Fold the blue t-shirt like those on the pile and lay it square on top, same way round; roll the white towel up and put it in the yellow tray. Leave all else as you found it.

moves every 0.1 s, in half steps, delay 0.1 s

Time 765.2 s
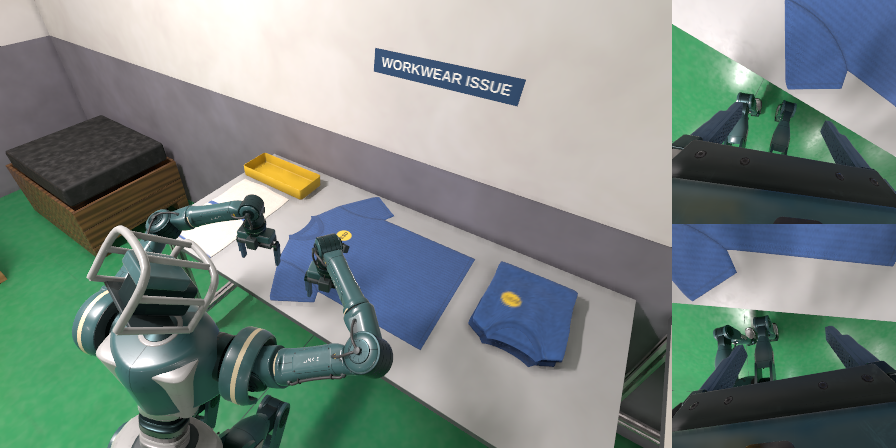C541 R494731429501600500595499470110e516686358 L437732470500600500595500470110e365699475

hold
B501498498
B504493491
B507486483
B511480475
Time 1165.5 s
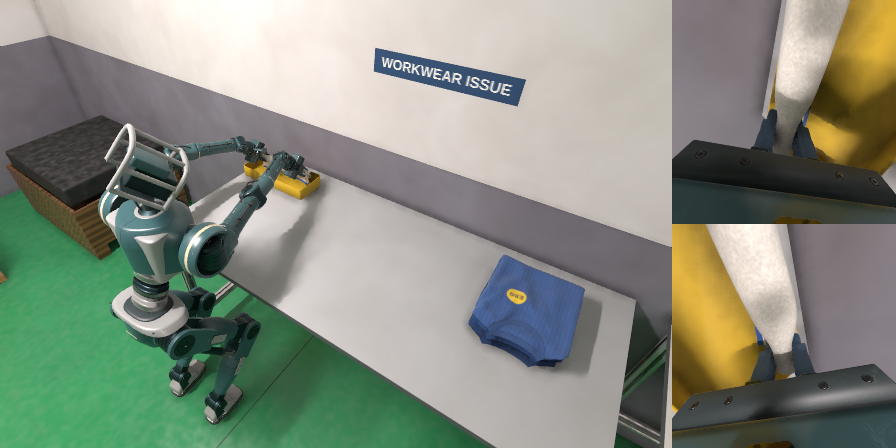C541 R459763650541570558541429557021e417725545 L410765681541570558460571443021e328716604

R497514489493502504500e521492495 L496512493494500506497e504496498
R493512490493500504500e514494497 L494512492494500503500
R493512490493500504500e511496497 L491514489493500504500
R491510489492500506500 L491512489492500506500
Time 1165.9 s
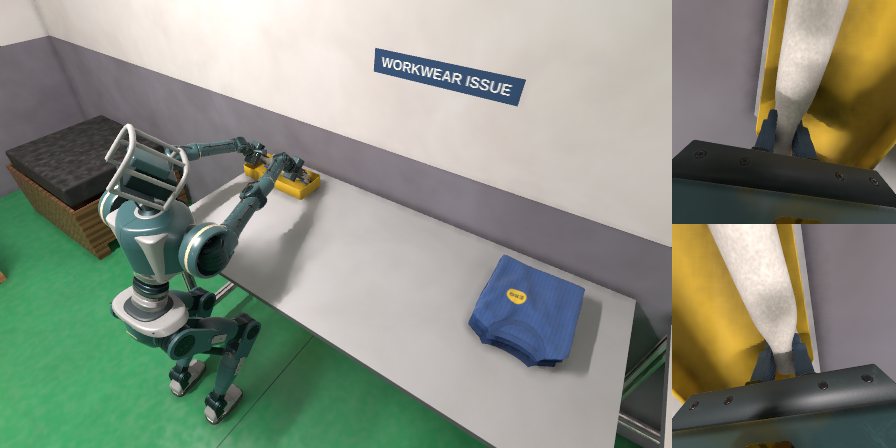C541 R458767648539574555543433560021e420724545 L409768679539574555457568440020e328716604

R491508486492500506500 L491508489492500506500
R488510486492500506500 L490510487492500506496
R490510485492500506500 L488510486492500506509
R490510485490500507500 L490510485492500506500
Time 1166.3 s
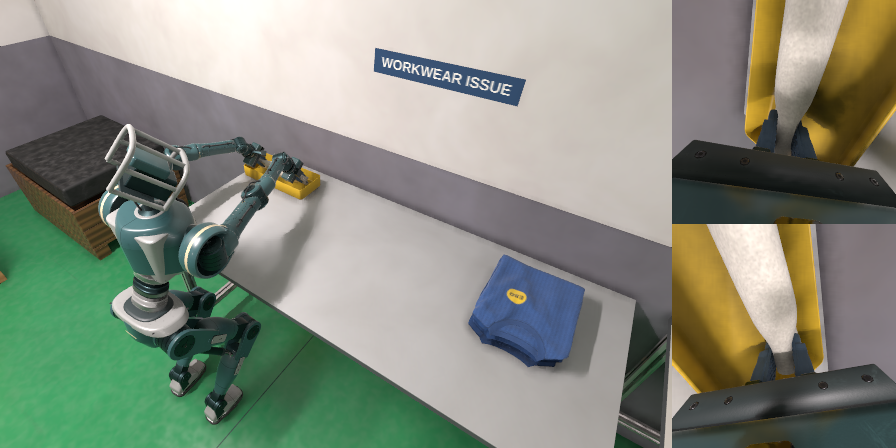C541 R456769646536578551545438564021e422723544 L407770676536579550454562436018e328716604

R490510485489500509500 L491512486492500506500
R488512486490500507500 L490512487492500506500
R493508490 L494508492493500504500
R498502496497500503500
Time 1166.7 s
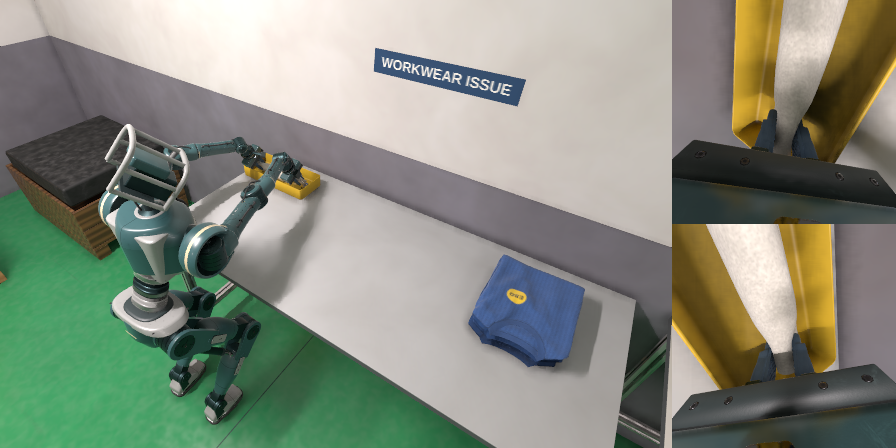C541 R454772643532583545548445568021e420724545 L405773673532583546452556433020e327716604

Re500498500
Re508496497
Re520490494
Re520490494
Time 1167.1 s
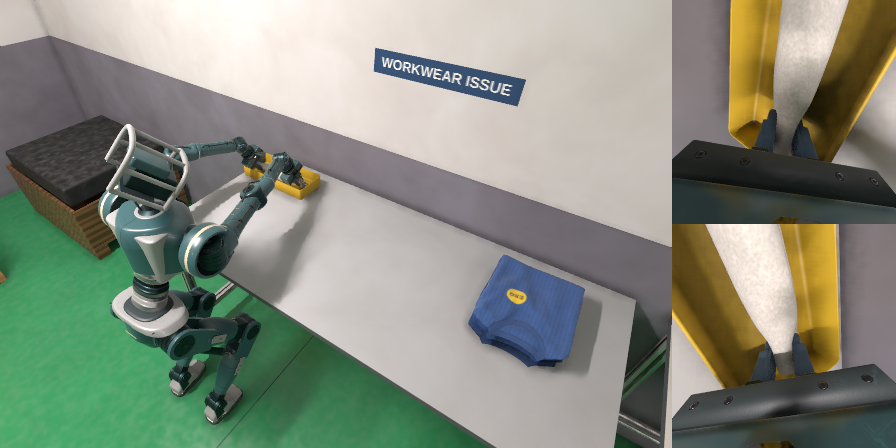C541 R454772642531584544549446568021e420724545 L405773673532584544451555432020e327717604

Re520490494
Re520490494
Re520490494
Re520490494
Re520490494
R500500500
R501500501501500499500e511496497 L501500501501500499500
R501502501503500497500 L502502504503500497500
R504504501503500497500 L503504506504500498500
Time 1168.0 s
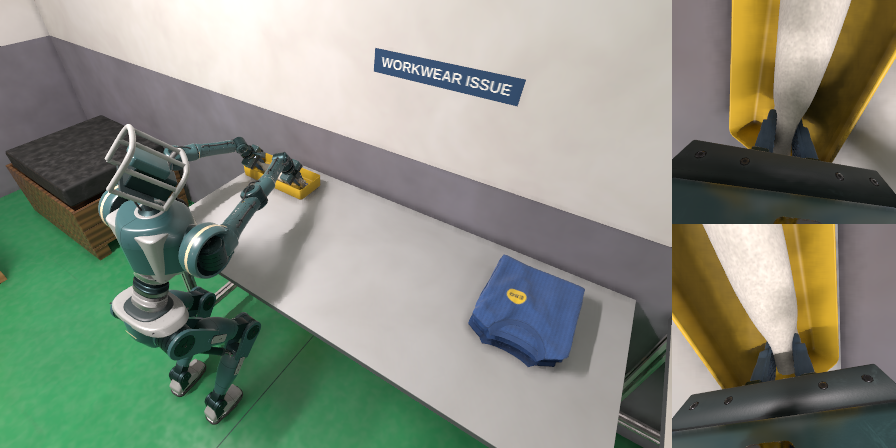C541 R454772643533583545548444568021e423723544 L405773673533583545452556433020e327717604

R503504503504500498500 L504504504504500498500
R504504504506500497500 L506502506506500497500
R507502507507500496515 L506502508507500496513
R507500510506500494512 L506500508506500494500
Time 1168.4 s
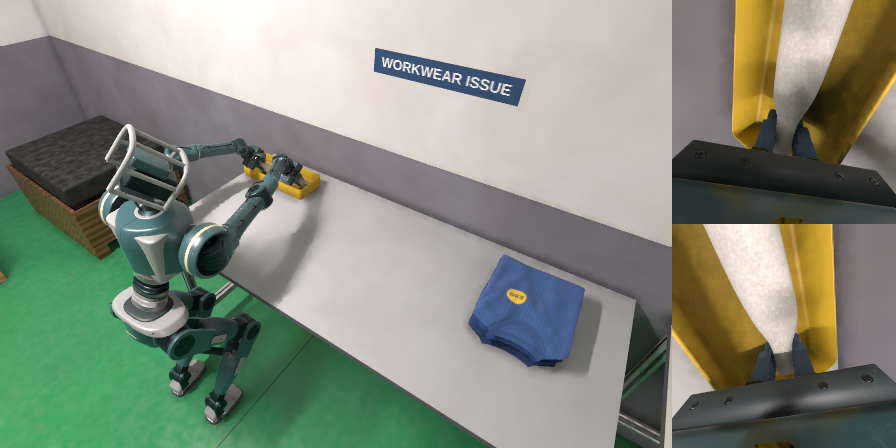C541 R455772644534580549547440565023e426723543 L406773675535580549453560435023e327717604

R506496508503500497516 L503496508503498497515
R504492504501500499500 L503492506501500499500
R503490503501500499508 L504490501503500497505
R503490503503500497500 L502490504
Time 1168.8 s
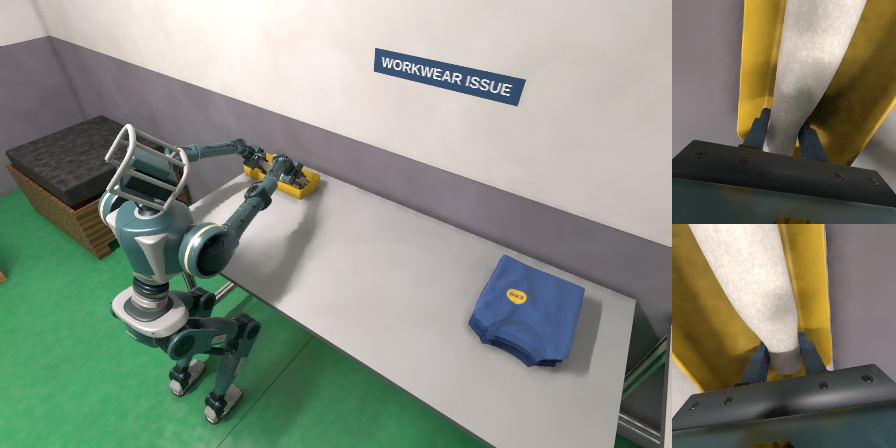C541 R456771645536579550546438564042e424723543 L407772676536579550454562436042e327717604

R500490503504500498505 L502490504503500500505
R503490503 L503490503503500500500
R503490503503500497500 L504488501503500497500
R500492503 L501492501
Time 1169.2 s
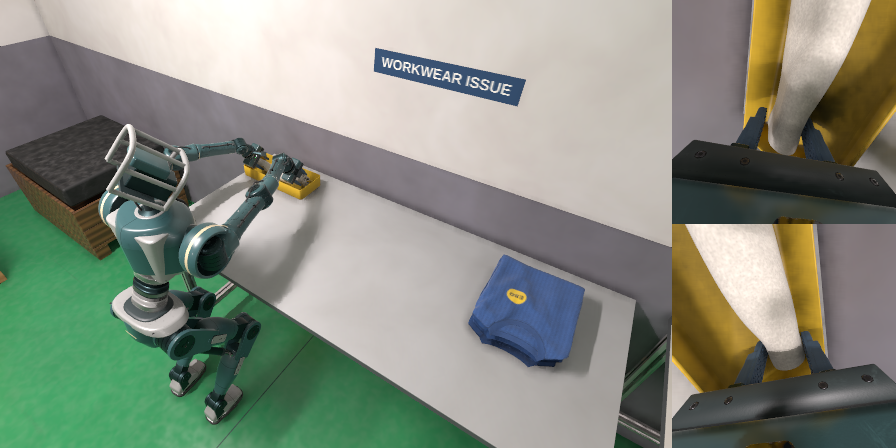C541 R456769646537577552545436563048e426721543 L408770677537577552456564437048e327716604

hold
hold
hold
hold
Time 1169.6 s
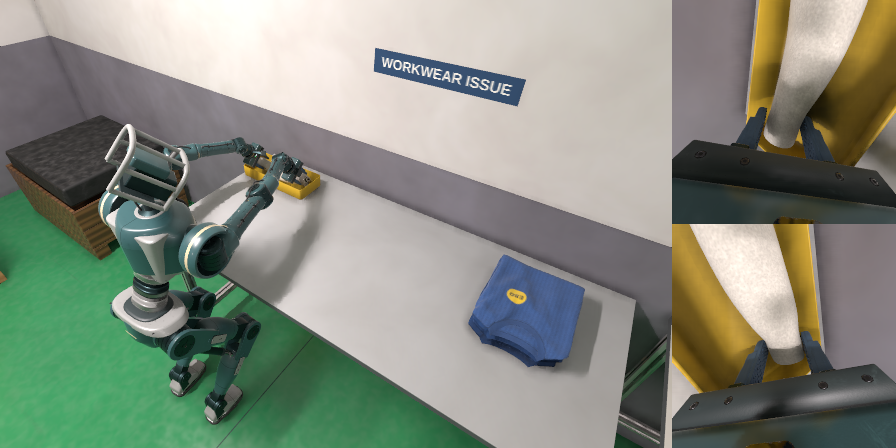C541 R456768646537577552544436562048e426721543 L408769677537577552456564437048e327716604

hold
R499498499500500500504 L500496500500500500504
R499494499500500500508 L499494499500500500508
R500492497 L497492497
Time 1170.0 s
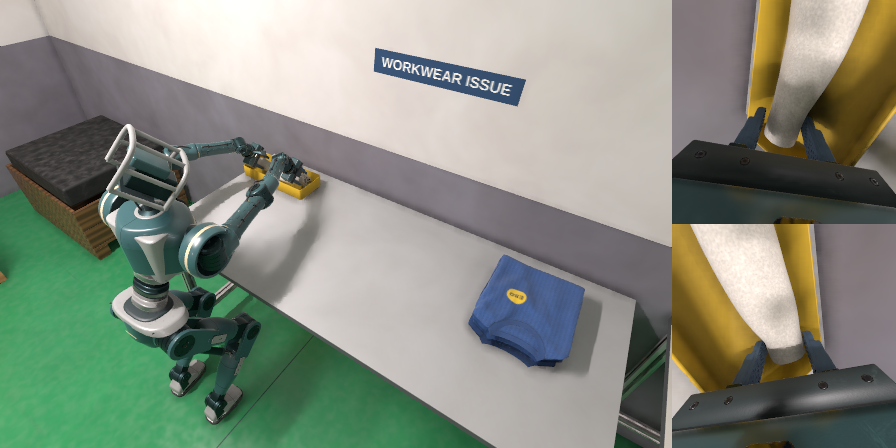C541 R456768646537577552544436562056e427721542 L408769677537577552456564437056e326716604

R497494497500500500503 L497494497501500501503
R498492496 L499492499
R500488497500500500503 L498490496500500500503
R500488497 L498488496
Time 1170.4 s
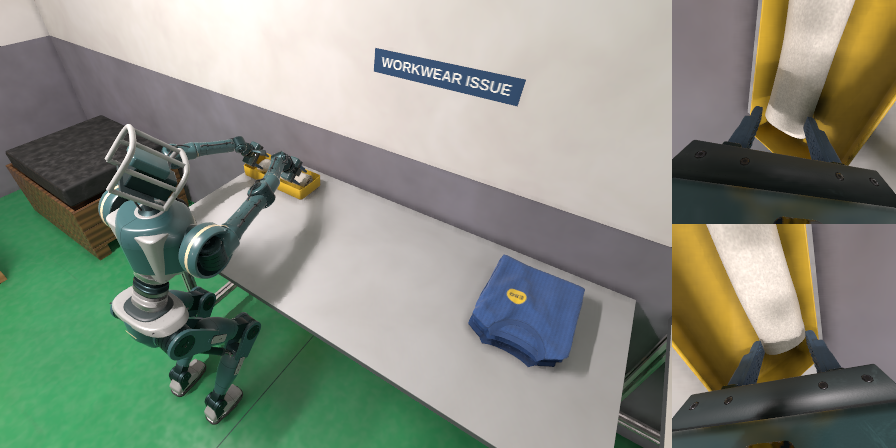C541 R456766645537576552544436562062e429718541 L407767676537577553456564438062e325714605

R496490496 L497488497
R496488496 L497488497
R498486496500500500504 L497488494500500500504
R497482494 L497484494
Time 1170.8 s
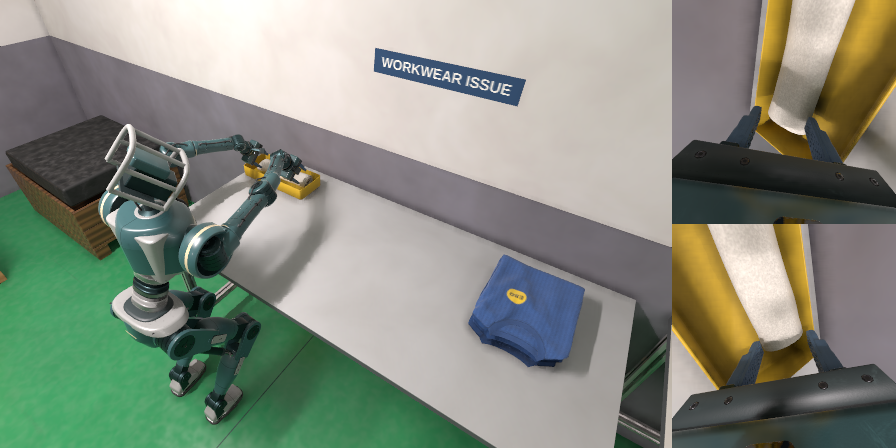C541 R455764644537576552544436562066e430716541 L407764675537576553456564438066e324713605

R496478493499500501500 L496478493499500501500
R494476492497500503500 L494474492
R494474492497500503503 L494474492496500502503
R490470487494500503500 L490470487494500503500e491476497
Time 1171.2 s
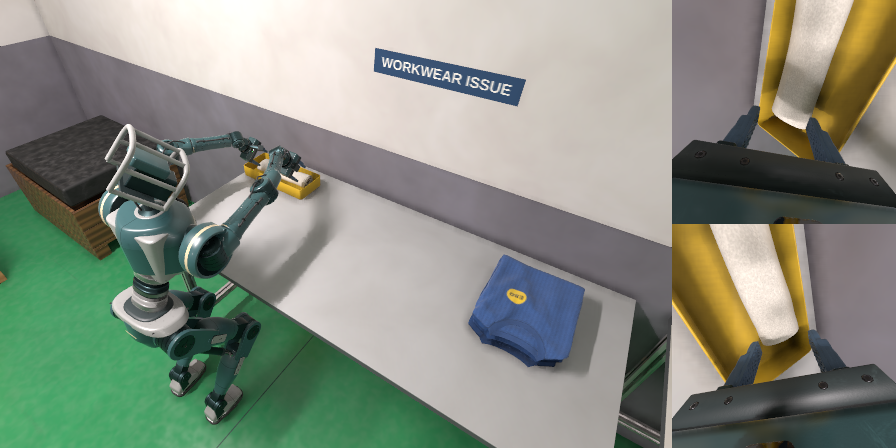C541 R454759643536578552545437563069e432713539 L405760674536577552455564437069e322710605

R487464482493500504500 L487464482493500504500e487470496
R484462479493500504500 L485464478493500504500
R483464478493500504500 L485466478492500506500
R484464479492500506500e503470489 L484464479492500506500
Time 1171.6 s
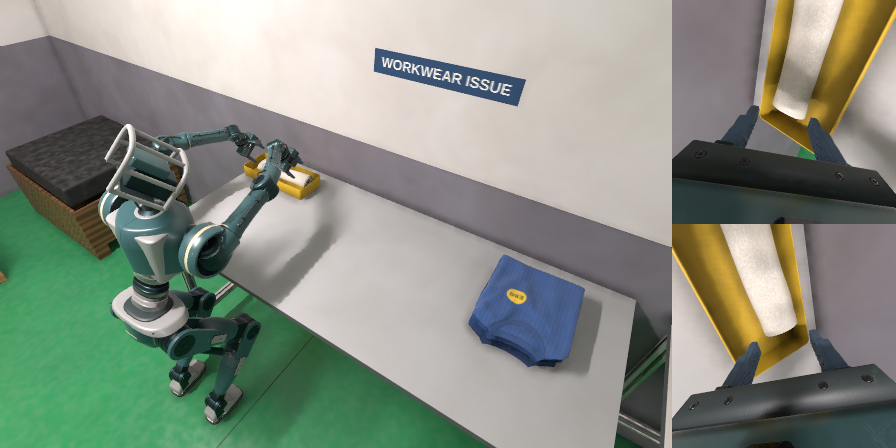C541 R451751639534581548547441566069e433707537 L403752670534581548453559434069e320705604

R487464479493500507504e500470492 L485464478493500504504
R490478487 L491478486
R496494496499500501497 L497494497499500501500
L501500501499500501497
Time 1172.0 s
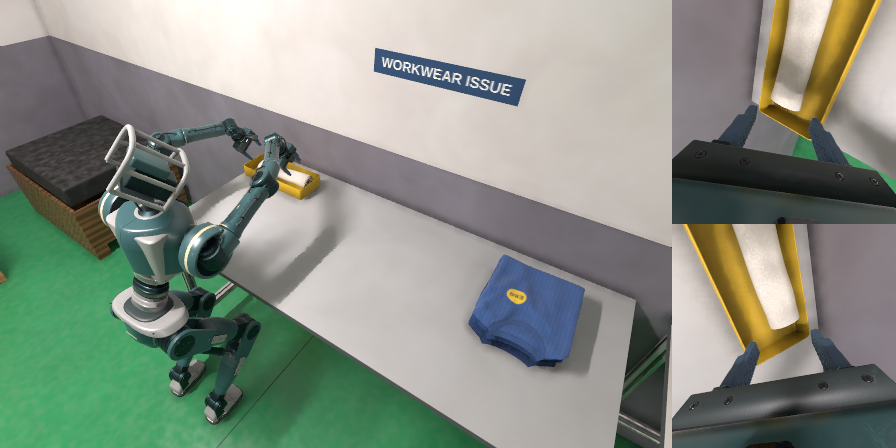C541 R449745635531584545549445568073e434702535 L400746666532583545452555432073e317701604

hold
hold
hold
hold
R487490482496500502508 L487492482499500501508
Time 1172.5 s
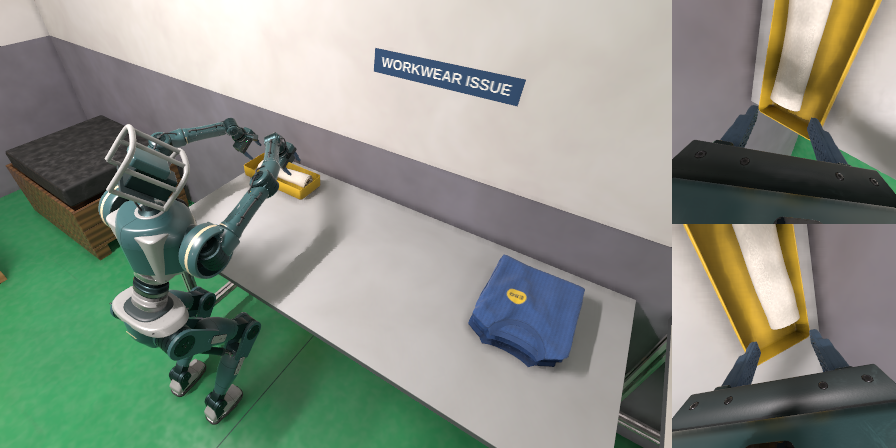C541 R449745635531584545549446568070e434702536 L400746666531584545452554431070e318701604

R475480462494500503516 L474482464494500503516
R471474455494500503500 L467474457493500504500
R471476458493500504515 L469476457492502506515e466472495
R471478458492500506500 L472480457492500506500e467474494
